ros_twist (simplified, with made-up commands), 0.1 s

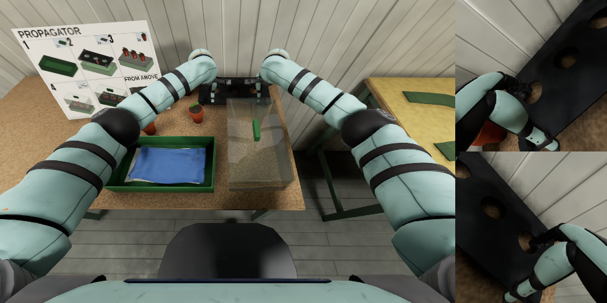R 704 -128 48, 0 0 -100, 100 0 0, 76, tips 12 -6 105, 17 81 107, 3 85 105. L 704 62 48, 0 0 -100, -100 0 0, 78, tips 13 6 105, 18 -85 105, 3 -85 105. Base. Head 0 50. Camera 167 0 495, 49 0 -87, 0 -100 0

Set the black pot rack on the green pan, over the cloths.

right_twist: {linear: {x: 0.000, y: 0.000, z: 0.000}, angular: {x: 0.00, y: 0.00, z: 0.00}}
right_gripper: {position: 0.077}
right_thumb: {thumb_x: 0.000, thumb_y: 0.000, thumb_z: 0.000}
right_index: {index_x: 0.000, index_y: 0.000, index_z: 0.000}
right_middle: {middle_x: 0.000, middle_y: 0.000, middle_z: 0.000}
left_twist: {linear: {x: -0.001, y: 0.005, z: -0.002}, angular: {x: 0.01, y: 0.02, z: 0.02}}
left_gripper: {position: 0.078}
left_thumb: {thumb_x: 0.000, thumb_y: 0.000, thumb_z: 0.000}
left_index: {index_x: 0.000, index_y: 0.000, index_z: 0.000}
left_middle: {middle_x: 0.000, middle_y: 0.000, middle_z: 0.000}
cmd_vel: {linear: {x: 0.000, y: 0.000}, angular: {z: 0.00}}
head: {pan: 0.00, tilt: 0.00}
